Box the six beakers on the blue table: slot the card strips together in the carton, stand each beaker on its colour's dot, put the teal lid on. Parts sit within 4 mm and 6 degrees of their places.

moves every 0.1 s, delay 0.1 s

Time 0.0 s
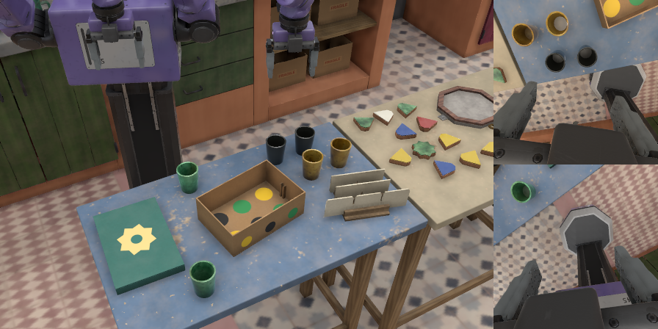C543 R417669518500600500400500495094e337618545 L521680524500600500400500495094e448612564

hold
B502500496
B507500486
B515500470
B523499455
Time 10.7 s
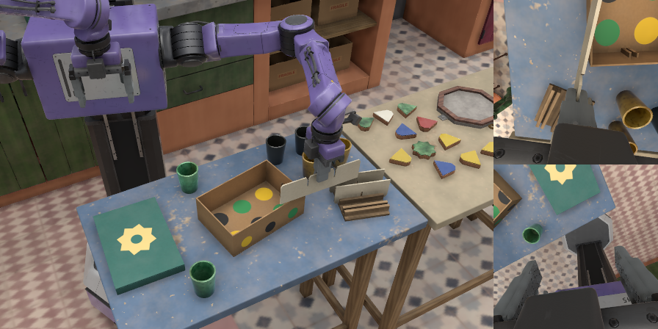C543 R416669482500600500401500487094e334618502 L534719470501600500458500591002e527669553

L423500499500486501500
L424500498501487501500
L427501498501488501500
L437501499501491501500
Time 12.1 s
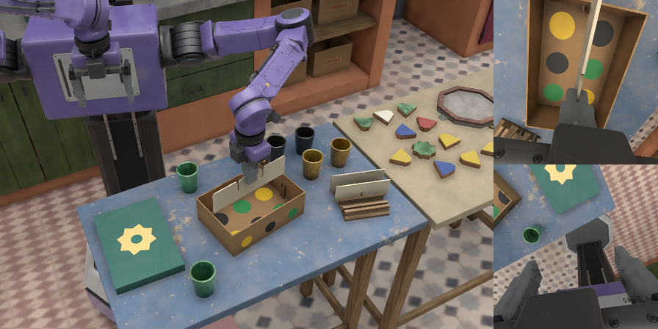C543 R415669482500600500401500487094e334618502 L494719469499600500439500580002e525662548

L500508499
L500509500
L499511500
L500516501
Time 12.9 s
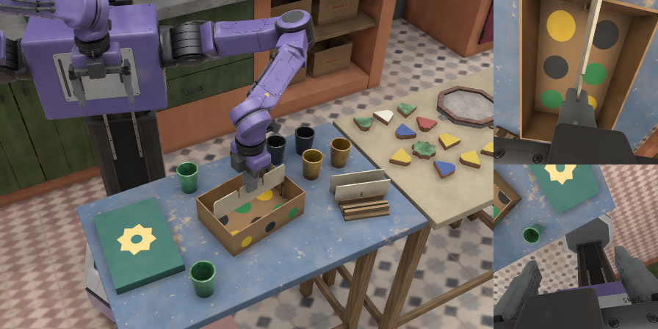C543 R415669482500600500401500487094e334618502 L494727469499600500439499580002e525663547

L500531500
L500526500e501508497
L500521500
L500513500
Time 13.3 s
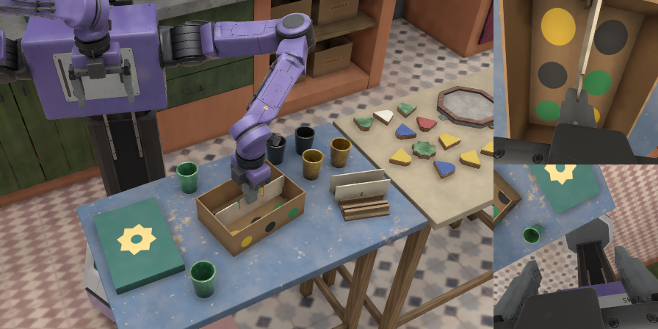C543 R415669482500600500401500487094e334618502 L494737469499600500439499580002e525665545

hold
L500503500
hold
hold
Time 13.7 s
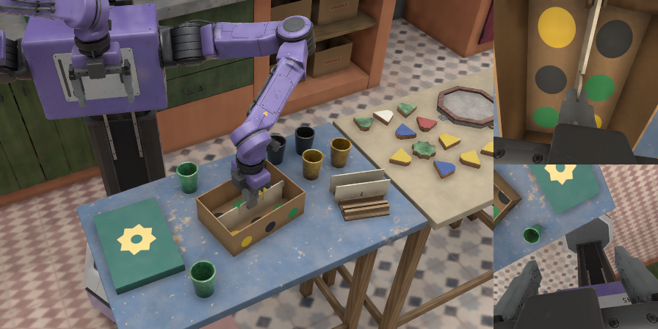C543 R416669482500600500401500487094e334618502 L494741469499600500439500580002e525666545

hold
L500500500500500500513
hold
hold
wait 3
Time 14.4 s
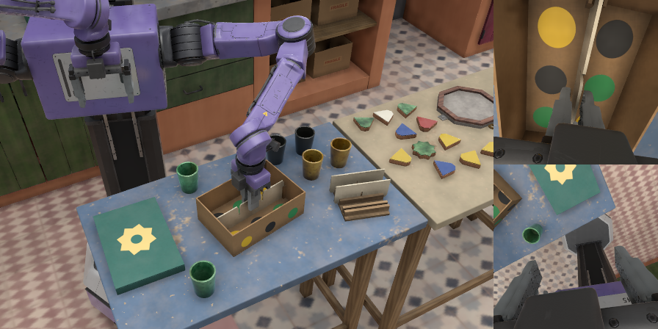C543 R415669482500600500401500487094e334618502 L494741469500600500439500580015e525666545

L499493501
L499480500
L500469500
L501463500
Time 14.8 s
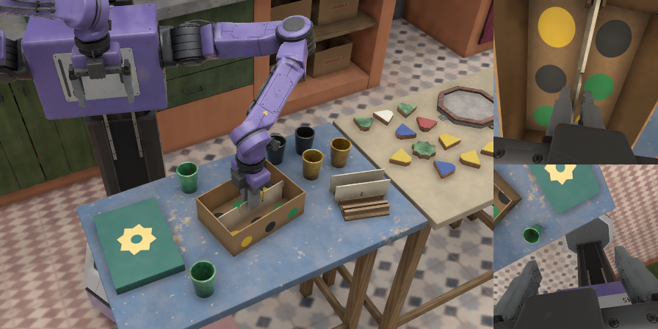C543 R416669482500600500401500487094e334618502 L494739469500600500439500580015e525666545

L509466502500502500500
L524473504500505500500
L542482507500510500507
L559490510500514500500
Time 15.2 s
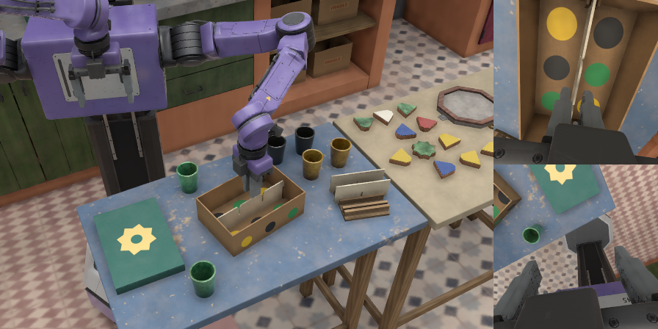C543 R415669482500600500401500487094e334618502 L495729469500600500440500580015e525665548

L570496513500517500500
L575500514500518500500
L577503514500518499500
L577505514500519499500
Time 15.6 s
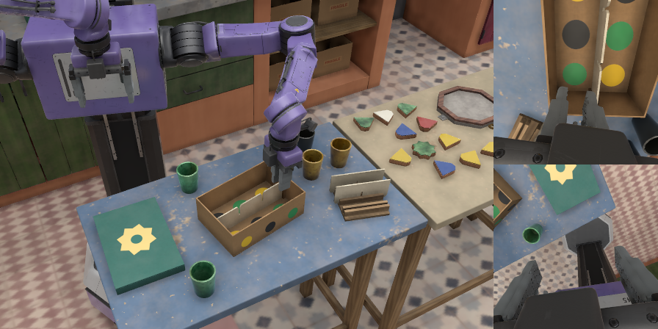C543 R416669482500600500401500487094e334618502 L516726473499600500454500589022e527672556

L577506514500519499500
L577506514500519499500
L571506513500516499500
L560505511500511499500
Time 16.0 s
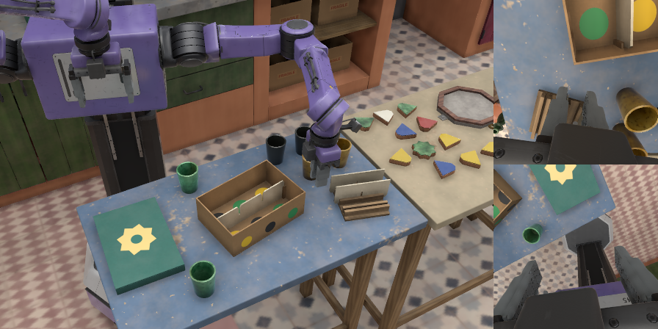C543 R415669482500600500401500487094e334618502 L540727477499600499473500596022e527676560

L544504508500507499500
L528502504
L515501502
hold
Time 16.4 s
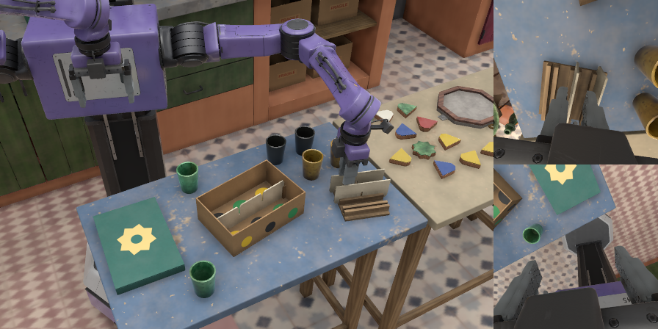C543 R416669482500600500401500487094e334618502 L556729479499600500483500599022e527675558

hold
hold
hold
L500503500
L500508500
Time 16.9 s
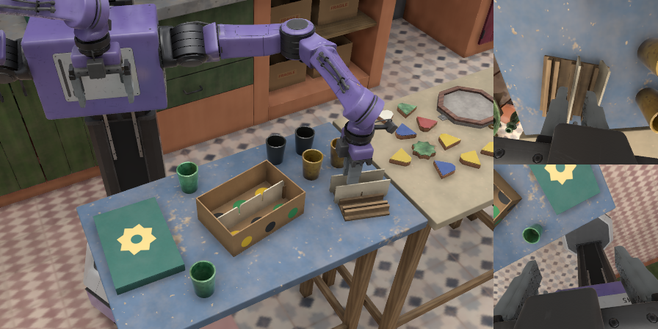C543 R416669482500600500401500487094e334618502 L558729480500600500484500599022e527674558

L500518500
L500526500
L500527500
L500523500
